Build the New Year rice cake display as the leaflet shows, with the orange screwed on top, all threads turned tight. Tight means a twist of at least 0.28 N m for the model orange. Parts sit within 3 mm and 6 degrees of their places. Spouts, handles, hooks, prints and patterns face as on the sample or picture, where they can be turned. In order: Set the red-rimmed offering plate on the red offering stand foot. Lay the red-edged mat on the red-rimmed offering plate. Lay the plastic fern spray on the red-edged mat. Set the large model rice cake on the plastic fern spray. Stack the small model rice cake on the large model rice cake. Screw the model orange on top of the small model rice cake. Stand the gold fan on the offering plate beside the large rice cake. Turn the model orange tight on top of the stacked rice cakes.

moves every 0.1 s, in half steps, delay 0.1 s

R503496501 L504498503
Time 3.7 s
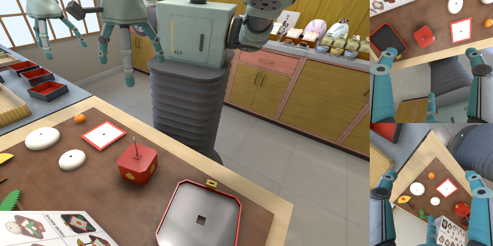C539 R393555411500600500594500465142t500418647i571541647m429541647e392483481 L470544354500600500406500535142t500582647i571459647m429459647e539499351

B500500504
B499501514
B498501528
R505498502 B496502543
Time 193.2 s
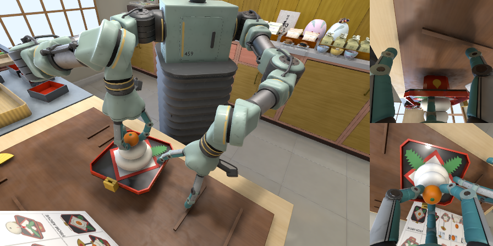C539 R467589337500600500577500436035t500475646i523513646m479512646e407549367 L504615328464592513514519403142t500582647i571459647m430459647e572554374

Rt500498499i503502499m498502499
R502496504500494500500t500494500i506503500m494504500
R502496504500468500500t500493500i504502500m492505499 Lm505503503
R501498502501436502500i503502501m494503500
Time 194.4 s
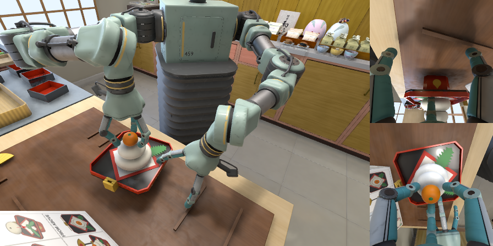C539 R467589337500600500582500557053t500465647i530517647m470517647e405541368 L504615328464592513514519403142t500582647i571459647m429459647e572553374

R501496502498348501500 Lm506503502
R501496502498348501500
R502496504498346501500
R502496504500346500500
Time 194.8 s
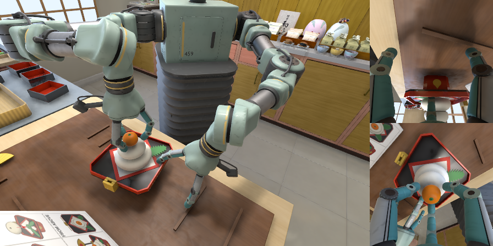C539 R466589337500600500511500599053t500465647i530517647m470517647e404536369 L504615328464592513514519403142t500582647i571459647m429459647e572554373

R502496504500346500500
R501496502500348500500
R501498502500348500500
R501498502500348500500
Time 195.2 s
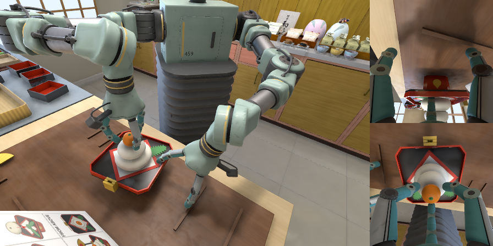C539 R467589337500600500432500574053t500465647i530517647m470517647e404532370 L504615328464592513514519403142t500582647i571459647m429459647e572554374

R503498503498348501500
R503496503498348501500
R503496503498346501500
R501496502501346502500 Lm505503502
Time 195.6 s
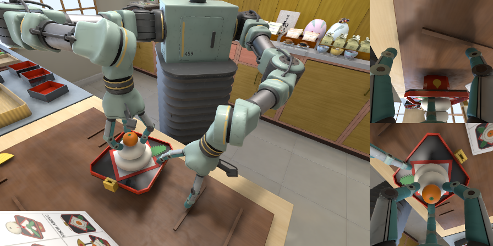C539 R467589337500600500400500498053t500465647i530517647m470517647e404529370 L504615328464592513514519403142t500582647i571459647m429459647e572554374

R501498502501346502500
R501498502500350500500
R501498502500364500500
R501496502500386500500
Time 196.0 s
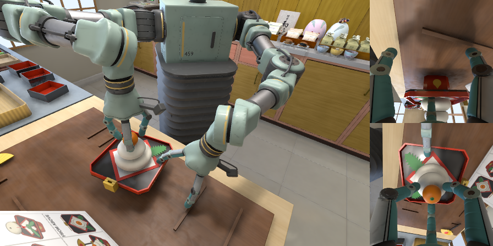C539 R467589337500600500436500423053t500465647i530517647m470517647e405525370 L504615328464592513514519403142t500582647i571459647m429459647e572554374

R502496504498424501500
hold
hold
R501498502500496500500
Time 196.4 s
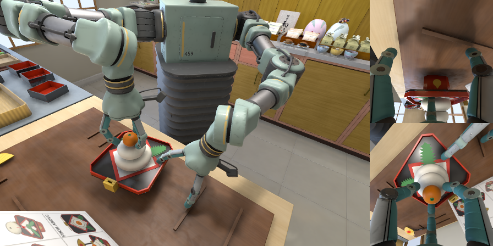C539 R467589337500600500482500402053t500465647i530517647m470517647e405524371 L504615328464592513514519403142t500582647i571459647m429459647e572554374

hold
hold
hold
hold
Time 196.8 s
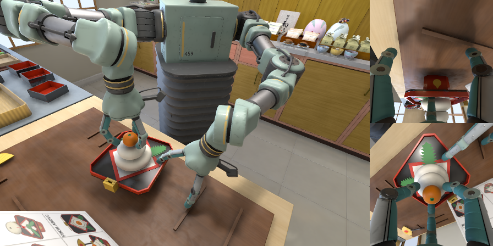C539 R467589337500600500484500401053t500465647i530517647m470517647e405524371 L504615328464592513514519403142t500582647i571459647m429459647e572554374

Rt500506500i496497500m505497500
Lm505502502
Rt500506500i496497500m505497500
Rt500506500i496498500m505497500
Rt500506500i496498500m505497500
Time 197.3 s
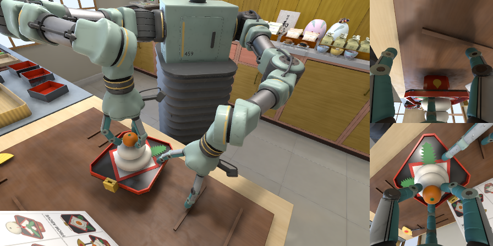C539 R467589337500600500483500401043t500471647i526515647m475515647e405524371 L504615328464592513514519403142t500582647i571459647m429459647e572554374

Rt500506500i496498500m505497500
Rt500502499i498499499m503498499
Rt500514493i482490491m519489490
Rt500527485i467481479m533480477
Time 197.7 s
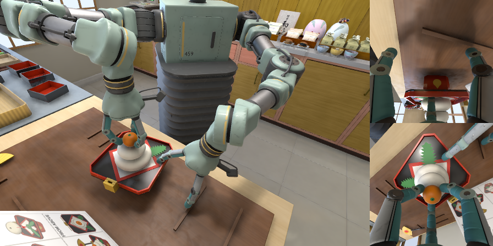C539 R467589337500600500483500401037t500475647i524514647m477514648e405524371 L504615328464592513514519403142t500582647i571459647m429459647e572554374

Rt500535478i459477467m541476465
Rt500529484i465480476m536479474
Rt500524488i470484482m531482481
Rm530482480
R502498504
R501504502
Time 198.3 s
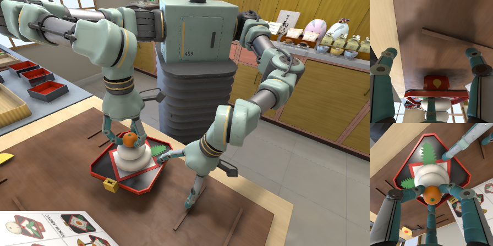C539 R467589337500600500483500401033t500477646i523513646m478513646e405524371 L504615328464592513514519403142t500582647i571459647m429459647e572553374

R502512504
R501520502 L501500502
R501528502t500527485i466482477m534480476 L497500499
R499530503t500530483i463480474m537478472 L494500496
R499530503t500532480i461478470m540477468 L492502493
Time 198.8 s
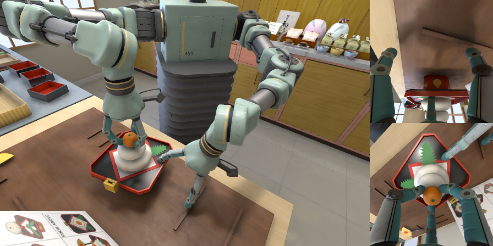C539 R467590337501600499484499401033t500478645i522513645m478513646e404524371 L504615328464592513515519403142t500582647i571459647m430459647e572553373

L491502491
L491502491m502503502
L494502492
L495502494m499504501
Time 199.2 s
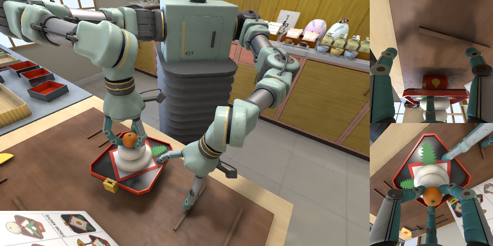C539 R467590337501600498483498401032t500479645i522513645m478513645e404525371 L503615327464592513514519403142t500582647i571459647m433457648e569553373

hold
Lm498505500
Lm497506500
L496502500
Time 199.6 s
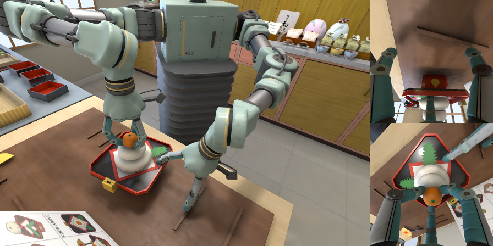C539 R467590337501600498483498401032t500479644i522514645m478513645e405525371 L503615326463592513514520403142t500582647i571459647m432458648e567553373

Lm496505500
Lm496505499
L496502500m496504499
hold
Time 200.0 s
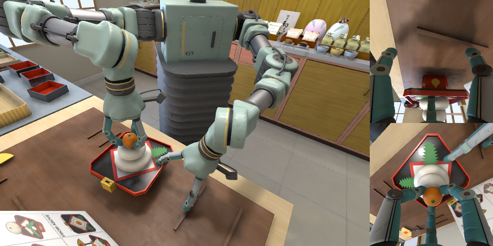C539 R467590337501600498483498401032t500479644i521514645m478513645e405525371 L503615326464592513514519403142t500582647i571459647m430460647e567553373

hold
R500532504 L496500500m497502499
R500534504 L495498498m497501499
R500536504 L494498496m497500499
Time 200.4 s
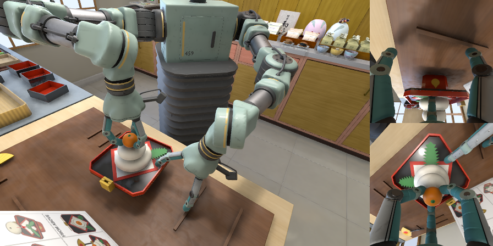C539 R467590337501600498483498401032t500479644i521514644m477513645e405525371 L503615326464592513514519403142t500582647i571459647m430462647e567553373

L493498494
Lm496499499
L495500494m496499499
Lm495499499
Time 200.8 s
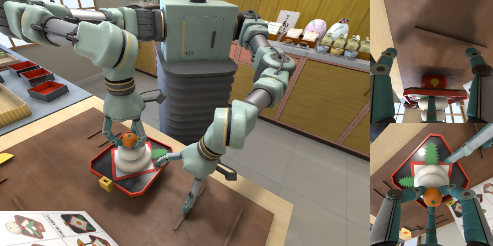C539 R467590337501600498483498401032t500479644i521515644m477513645e405525370 L503615325464592513514519403142t500582647i571459647m430461647e566553373

L495500498m495499499
hold
R498534505 Lm496500498
hold
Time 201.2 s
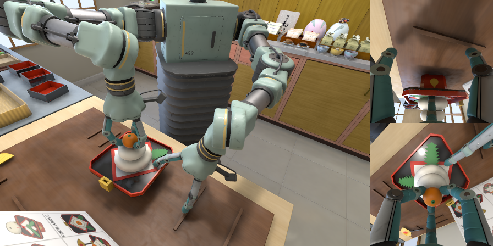C539 R467590337501600498483498401032t500479644i521515644m477513645e405525370 L502615325464592513514519403142t500582647i571459647m426459646e565553373

hold
Lm501500500
hold
L501500497m502500501
L500500496m502500501
Lm503501501
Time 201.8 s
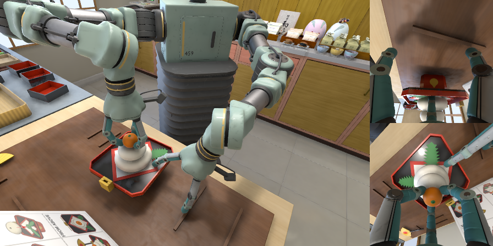C539 R467590337501600498484498401032t500479644i521515644m477513645e405525370 L502615324464593513514519403142t500582647i571459647m426458645e564553373

hold
Lm503502502
Lm503502502
hold
R497528503t500518492i477485488m526485487 L503498501m504503502
R498518501t500502500i497498500m503498500 L503490501
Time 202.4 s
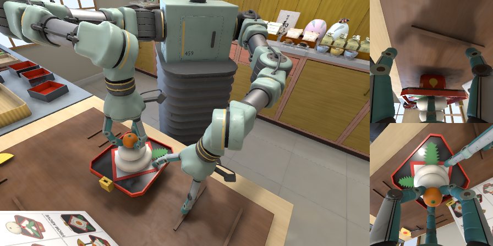C539 R467590337501600498484498401032t500479644i521515644m477513645e405525370 L502615324464593513514519403142t500582647i571459647m428458646e563553373

R497508499t500499500i501500500m499500500 L504486505
R497502499t500498500i501501500m499501500 L509484509m504503502
R498490501t500497500i502502500m498502500 L512488516m501501500
R502484504t500494500i504503501m495504501 L515494522m499499499
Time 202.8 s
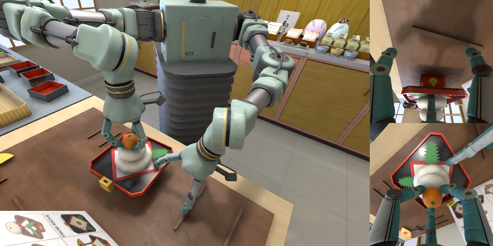C539 R467591336500600500484500401036t500476645i523515645m476512645e405525370 L503614324465593513515519403142t500582647i571459647m430460648e565552373

R503484505500514500500t500491501i506503501 L514498520
R503488505500540500500t500492501i505501501 L509504515
R502492504500574500500t500495501m498502501 L504508509m499499500
R501496502500606500500 L503512505
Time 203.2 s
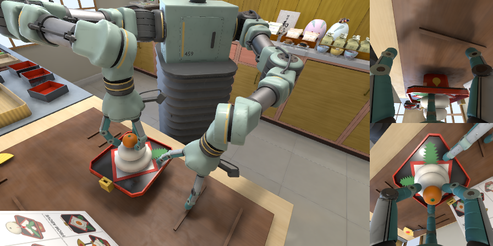C539 R467589337500600500477500403050t500467646i528518646m472516646e405524370 L504613326465593513515519403142t500582647i571459647m430459647e571552373

R501496502500626500500 L502510504
R501498502500638500500m499500500 L502506504
R502496504500640500500
R502498504500642500500 Lm501501500
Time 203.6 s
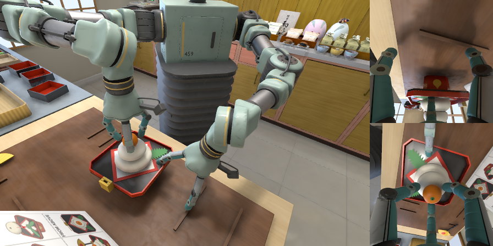C539 R467589336500600500424500435052t500466646i529517646m471517647e405526370 L504615326464593513514519403142t500582647i571459647m428458646e571553373

R502496504499642498500
R501498502499642498500 Lm502502501
R501498502499642498500
R501498502500642500500 Lm503502501
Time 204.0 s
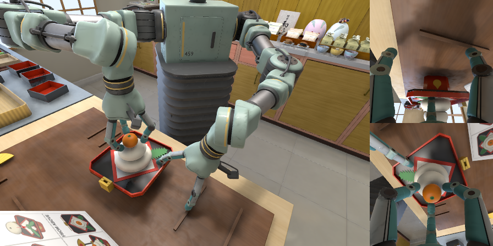C539 R467589336500600500400500508052t500466646i529517646m470517647e404530370 L504615327464592513514519403142t500582647i571459647m428458646e571553373

R502498504500636500500
R502498504500622500500 L502500504m503502501
R502498504500594500500 Lm503502502
R501496502500558500500
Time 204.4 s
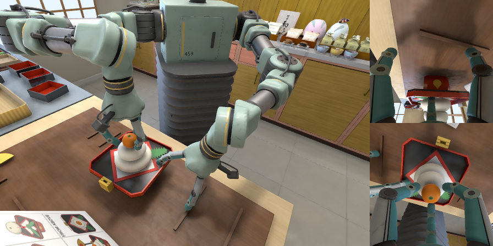C539 R467589336500600500434500575052t500466646i529517646m470517647e404533369 L504615327464592513514519403142t500582647i571459647m428459646e571553373

Lm504502502
hold
Lm505502502
hold
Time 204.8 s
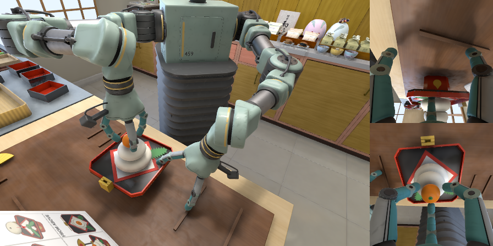C539 R467589336500600500455500589052t500466646i529517646m470517647e404534369 L504615327464592513514519403142t500582647i571459647m428459646e571553373

hold
Lm505503502
Rt500504500i497497500m504498500
Lm506503502
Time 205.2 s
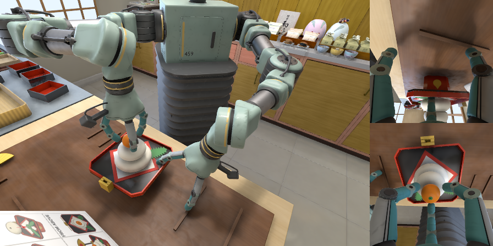C539 R467589336500600500455500589052t500466646i529517646m470517647e404534369 L504615327464592513514519403142t500582647i571459647m428458646e571553373

Rt500504500m504498500
Rt500504500i497498500m504498500 Lm506503503
Rt500504500i497498500m504498500
Rt500499500i497498500m504498500
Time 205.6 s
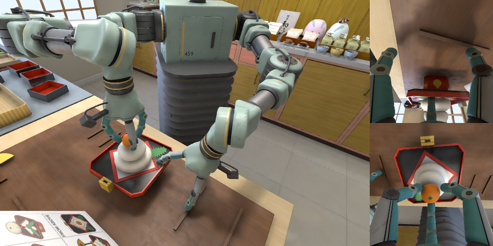C539 R467589336500600500454500589043t500470646i526515646m474515646e404534369 L504615327464592513514519403142t500582647i571459647m428459646e571553373

R502498504i497498500m504498500
Ri496498500m504498500
Ri501501500m504497500
Rt500509497i489494495m511494495
